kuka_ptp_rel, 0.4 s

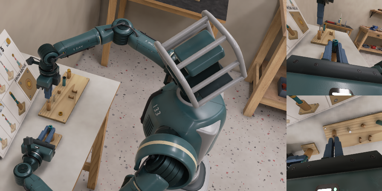R joints 99 18 -107 68 -76 80 -134, 562 -102 979, 0 0 -100, 2 -100 0, 5. L joints 34 31 -42 77 134 -63 88, 489 45 950, 1 -100 0, -100 -1 0, 14. Torso joints 418. Base. Camera 112 881 2048, 6 -73 -68, -95 -24 18

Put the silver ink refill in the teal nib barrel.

R: PTP_REL {A1 2.97, A2 0.08, A3 1.65, A4 -0.25, A5 1.53, A6 3.56, A7 -0.25}
R: GRIP(0.0)
L: GRIP(0.0)
